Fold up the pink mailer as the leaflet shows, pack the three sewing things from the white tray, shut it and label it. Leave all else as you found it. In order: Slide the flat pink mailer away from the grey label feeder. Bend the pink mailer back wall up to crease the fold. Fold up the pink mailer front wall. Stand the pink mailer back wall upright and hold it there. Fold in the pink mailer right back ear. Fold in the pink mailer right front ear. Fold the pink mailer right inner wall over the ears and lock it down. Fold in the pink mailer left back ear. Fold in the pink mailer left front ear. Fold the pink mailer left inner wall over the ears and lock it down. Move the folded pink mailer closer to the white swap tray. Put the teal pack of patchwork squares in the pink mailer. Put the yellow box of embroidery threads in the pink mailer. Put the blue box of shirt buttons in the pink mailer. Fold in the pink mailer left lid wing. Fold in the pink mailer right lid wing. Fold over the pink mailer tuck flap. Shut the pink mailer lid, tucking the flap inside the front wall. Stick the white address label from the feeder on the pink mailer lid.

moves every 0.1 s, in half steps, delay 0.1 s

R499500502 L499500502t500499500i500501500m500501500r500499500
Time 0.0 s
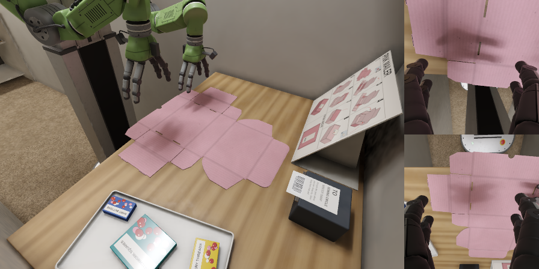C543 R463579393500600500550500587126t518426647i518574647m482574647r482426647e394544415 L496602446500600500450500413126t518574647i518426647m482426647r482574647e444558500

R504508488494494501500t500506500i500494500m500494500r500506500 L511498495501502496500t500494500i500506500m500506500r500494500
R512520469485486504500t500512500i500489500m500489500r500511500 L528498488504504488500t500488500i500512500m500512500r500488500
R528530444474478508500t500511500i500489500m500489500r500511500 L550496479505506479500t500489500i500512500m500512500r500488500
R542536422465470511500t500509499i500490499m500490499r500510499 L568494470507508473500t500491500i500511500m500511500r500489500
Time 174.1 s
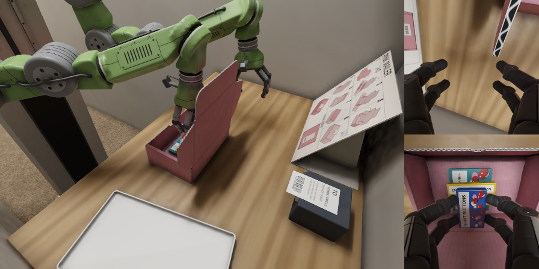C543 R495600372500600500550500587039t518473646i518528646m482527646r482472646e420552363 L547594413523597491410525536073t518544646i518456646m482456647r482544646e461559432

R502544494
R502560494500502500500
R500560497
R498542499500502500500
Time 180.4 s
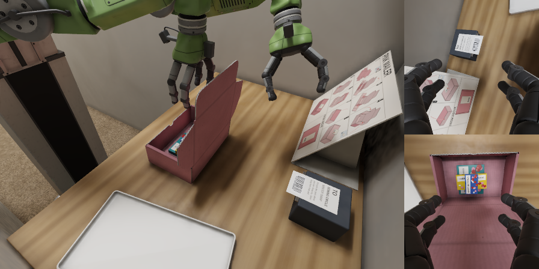C543 R497568371500600500552500586089t518447646i518552647m482552646r482447647e421520363 L559561361518579441412540526090t518553647i518447646m482447647r482553646e474523421

R497474500e503470500 L496474499e504468498
hold
hold
L498498499
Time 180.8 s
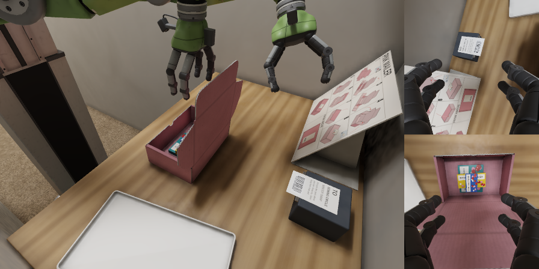C543 R496563371500600500552500586089t518447646i518552647m482552646r482447647e421515363 L559556361518579441412540526090t518553647i518447646m482447647r482553646e474517421

hold
hold
B500501500
B496507500
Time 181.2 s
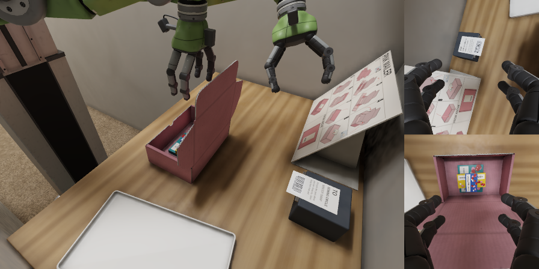C543 R497563371500600500552500586089t518447646i518552647m482552646r482447647e421515363 L559556361518579441412540526090t518553647i518447646m482447647r482553646e474517421

B489519500
B481532499
B476542499
B472548500
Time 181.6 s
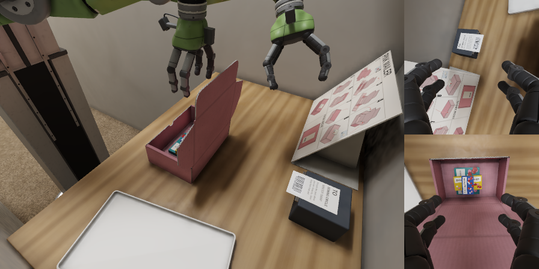C543 R496564377500600501552499586089t518447646i518552647m482552646r482447647e420515371 L559556367518579442412540527090t518553647i518447646m482447647r482553646e474517429

B471550500
B473547499
B478540499
B484529499
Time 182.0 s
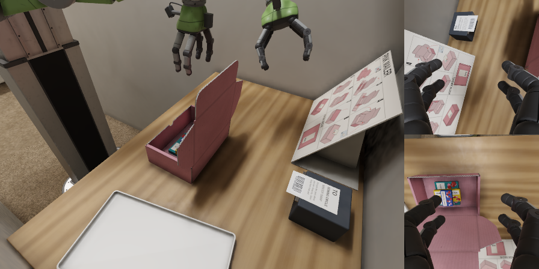C543 R497563405500600500552500586089t518447646i518552647m482552646r482447647e421515395 L559555394518578440412540526090t518553647i518447646m482447647r482553646e475517453

B491515500
hold
hold
hold
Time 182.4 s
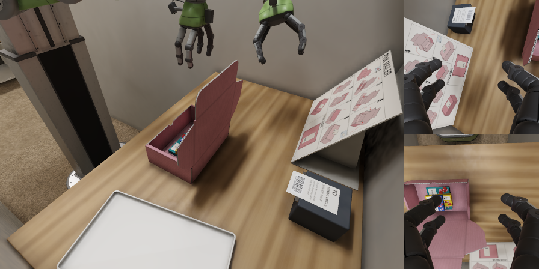C543 R497563413500600500552500586089t518447646i518552647m482552646r482447647e421515403 L560556402518578441412540526090t518553647i518447646m482447647r482553646e475517462

L496498505
R497498510498500499500
hold
hold
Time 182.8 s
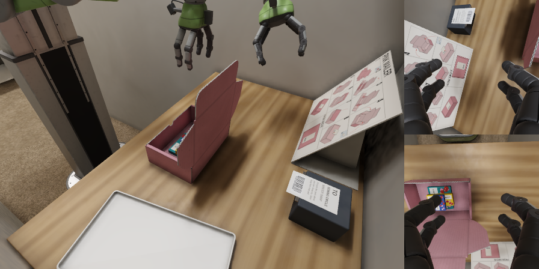C543 R497563411500600500552500585089t518447646i518552647m482552646r482447647e421515403 L559556401518579441412540527090t518553647i518447646m482447647r482553646e475517462

hold
hold
R492506484501508498500 L496518495
R487512473503518500500 L496540499
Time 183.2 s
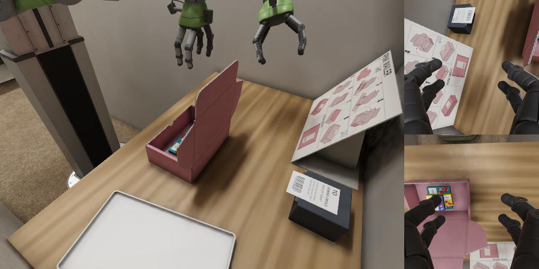C543 R497563412500600500552500586089t518447646i518552647m482552646r482447647e421515404 L560556402518579441412540526090t518553647i518447646m482447647r482553646e475517462

R482520463504526498500 L496564502
R480526453504532498500 L497576500
R479530448506536499500 L497586498
R478528445506536499500 L495582496
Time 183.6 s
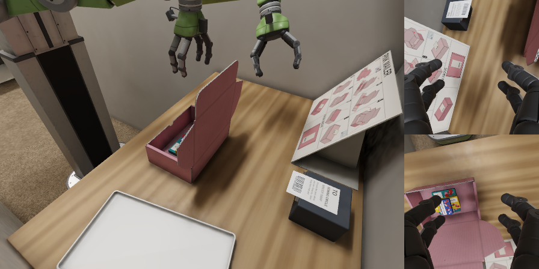C543 R494568405502600502566497575089t518447646i518552647m482552646r482447647e417519400 L560568402518579441412540527090t518553647i518447646m482447647r482553646e474522462

R478528445506536499500 L495564496
R478528445506536499500 L497540498
R477528446506536499500 L497518500
R477530446506536499500
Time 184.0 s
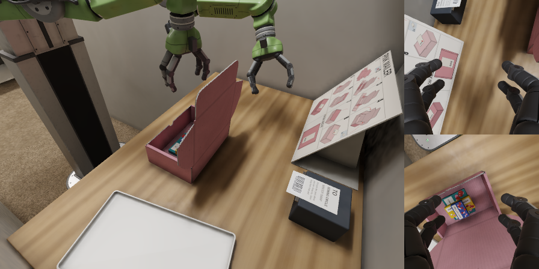C543 R491574393503600506584494554089t518447646i518552647m482552646r482447647e412523394 L560583401518579441412540527090t518553647i518447646m482447647r482553646e475527462

R479528448506536499500
R479528448507536500500
R477530446507534500500
R478530445507534500500
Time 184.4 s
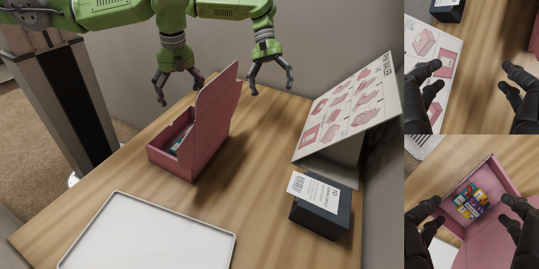C543 R487580382506599510595492530089t518447646i518552647m482552646r482447647e407526389 L560584401518579441412540526090t518553647i518447646m482447647r482553646e474527462

R480528446507536500500
R479528448506536502500
R479528448506536502500
R479530448508536503500
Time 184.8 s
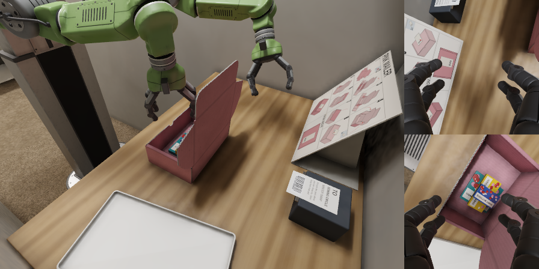C543 R483587371508599514600492504089t518447646i518552647m482552646r482447647e403529385 L560584401518579441412540526090t518553647i518447646m482447647r482553646e474527462

R477530446508534503500e493516475 Le504496498
R477528446508534503500
R479528448508536503500 L496498499
R480528449508534503500
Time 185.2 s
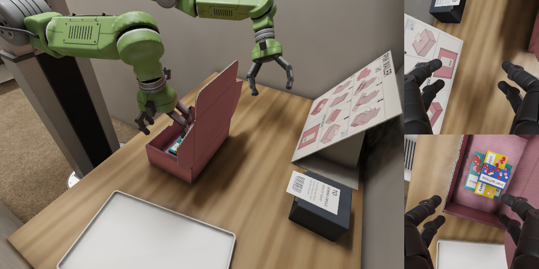C543 R478594359509598517597495478089t518447646i518552647m482552646r482447647e401531380 L560584401518579441412540526090t518553647i518447646m482447647r482553646e474527462

R481526452506532502500
R482522457506528502500
R485518467506522502500
R489512477503516502500
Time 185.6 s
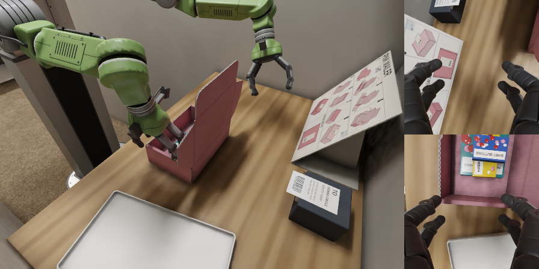C543 R475599349512597520589499455089t518447646i518552647m482552646r482447647e400532375 L559583401518579441412540526090t518553647i518447646m482447647r482553646e474527462

R494506488
R497500498500504500500
hold
R497498500
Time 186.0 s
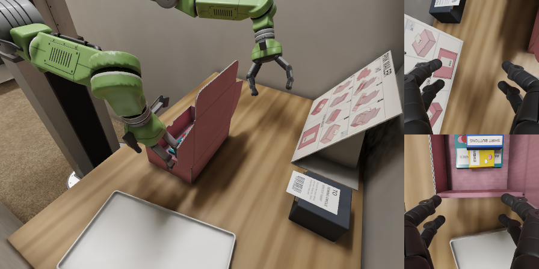C543 R474601346512597521586501448089t518447646i518552647m482552646r482447647e400532373 L559584401518579441412540526090t518553647i518447646m482447647r482553646e474527462

hold
hold
R499514502 L497498500500502500500
R499528502 L498496499
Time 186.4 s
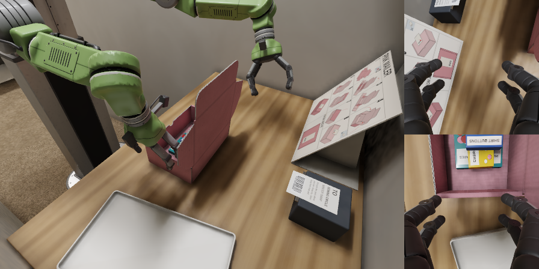C543 R474601346513597521585500448089t518447646i518552647m482552646r482447647e400532373 L559583401518579441412540527090t518553647i518447646m482447647r482553646e474527462

R499532502 L500496500500502500500
R499528502
R496520502
Ri500503501
